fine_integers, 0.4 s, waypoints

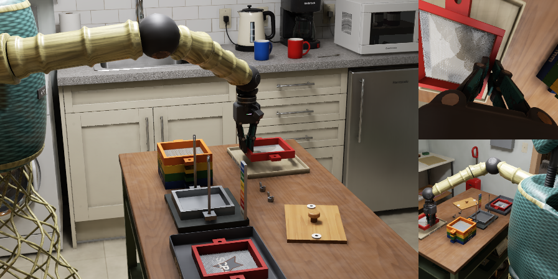R 786 270 67, 0 -1 -100, -94 -33 0, 10. Base. Camera 900 -1758 771, -11 94 -32, 99 11 -2
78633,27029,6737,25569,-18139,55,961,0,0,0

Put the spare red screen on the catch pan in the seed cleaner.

76406,21370,15723,25575,-18140,47,0,1,1,1
